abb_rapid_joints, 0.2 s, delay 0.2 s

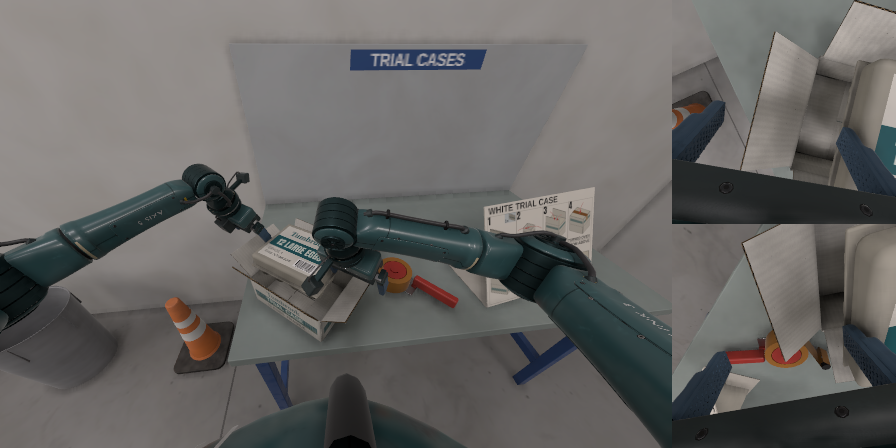R joints 73 13 -79 104 57 -112 113, 432 -30 213, 28 -22 -93, 50 86 -5, 107. L joints 69 48 -67 88 -110 74 9, 584 255 203, 35 -14 -92, -47 -88 -4, 107. Torso joints 447. Base. Camera 116 4 608, 79 3 -62, 4 -100 0
T_ROB_R: MoveAbsJ [73.2,13.1,-79.2,104.3,57.5,-112.0,112.8], vmax, fine, tool0;
T_ROB_R: g_MoveTo 107.3;
T_ROB_L: MoveAbsJ [68.6,48.1,-67.1,88.4,-110.3,74.4,8.7], vmax, fine, tool0;
T_ROB_L: g_MoveTo 107.4;
Set_torso [447.4];
Set_base [0.0,0.0,0.0];

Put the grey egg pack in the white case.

T_ROB_R: MoveAbsJ [71.4,13.5,-80.2,104.6,54.6,-108.8,112.9], vmax, fine, tool0;
T_ROB_R: g_MoveTo 109.7;
T_ROB_L: MoveAbsJ [66.6,47.5,-67.3,88.2,-109.8,72.0,8.4], vmax, fine, tool0;
T_ROB_L: g_MoveTo 109.9;
